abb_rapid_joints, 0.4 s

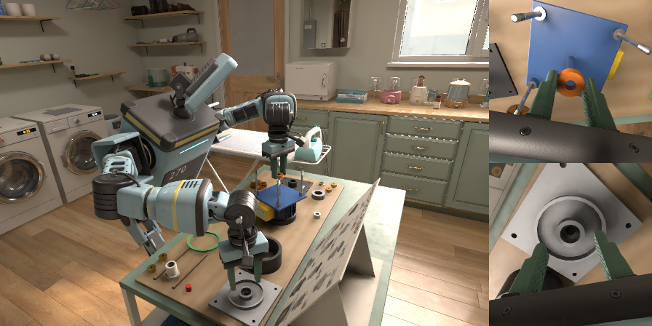R joints 131 45 -105 73 99 -86 -115, 611 -361 65, 0 0 -100, -63 -78 0, 55. L joints 142 11 -96 78 110 -93 46, 528 15 186, 0 1 -100, -36 -93 -1, 30. Torso joints 360. Base. Camera 931 -845 633, -49 78 -39, 86 52 -5
T_ROB_R: MoveAbsJ [131.4,45.5,-105.1,73.0,99.4,-85.6,-115.0], vmax, fine, tool0;
T_ROB_R: g_MoveTo 55.1;
T_ROB_L: MoveAbsJ [141.6,10.6,-95.6,78.3,110.4,-93.3,46.1], vmax, fine, tool0;
T_ROB_L: g_MoveTo 30.0;
Set_torso [360.3];
Set_base [0.0,0.0,0.0];

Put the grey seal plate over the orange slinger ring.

T_ROB_R: MoveAbsJ [128.0,45.2,-105.0,72.3,98.0,-83.0,-115.2], vmax, fine, tool0;
T_ROB_R: g_MoveTo 25.1;
T_ROB_L: MoveAbsJ [138.9,11.6,-96.4,81.0,108.0,-90.5,47.4], vmax, fine, tool0;
T_ROB_L: g_MoveTo 18.6;
Set_base [-0.1,-0.2,0.0];
